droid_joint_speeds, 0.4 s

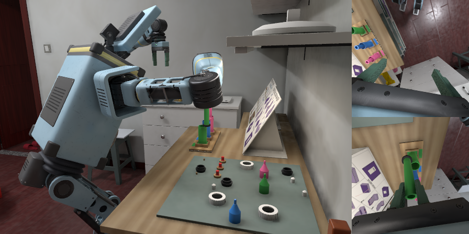R joints 128 74 -80 125 98 -80 9, 457 -285 238, 29 28 -92, -69 72 0, 23. L joints 146 24 -76 84 113 -115 68, 484 119 403, 0 0 -100, 0 100 0, 110. Torso joints 359. Base. Camera -384 -1179 476, 58 78 -24, 80 -60 -3

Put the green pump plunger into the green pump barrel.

[0.07, -0.30, -0.08, -0.12, 0.05, 0.05, -0.10, 1.00, 0.03, -0.01, 0.01, -0.02, 0.01, -0.02, 0.00, 0.00, -0.010, 0.000, 0.000, 0.000]
